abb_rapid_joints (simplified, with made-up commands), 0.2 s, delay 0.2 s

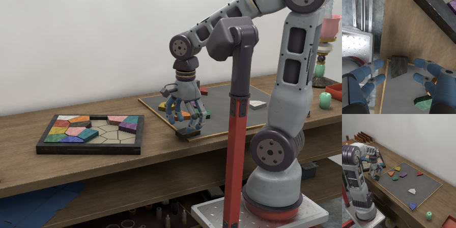R joints -34 -10 135 0 56 21, 563 163 48, -1 -1 -100, 97 23 -1, 62, tips 19 -39 140, 18 39 139, -18 40 140, -18 -39 140. Torso joints 176. Camera -587 785 620, 83 -41 -38, -44 -90 1
MoveAbsJ [-33.9,-10.2,134.8,-0.2,55.9,20.9], v10, fine, tool0;
g_MoveTo 61.5;
Set_thumb [18.7,-39.0,139.7];
Set_index [18.4,38.5,139.4];
Set_middle [-18.4,39.5,140.2];
Set_ring [-18.4,-38.8,139.9];
Set_torso [175.5];

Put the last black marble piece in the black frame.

MoveAbsJ [-34.2,-10.1,135.5,-0.4,54.8,23.6], v20, fine, tool0;
g_MoveTo 61.2;
Set_thumb [18.6,-38.3,139.8];
Set_index [18.4,38.6,139.2];
Set_middle [-18.4,39.5,140.1];
Set_ring [-18.4,-38.6,139.3];
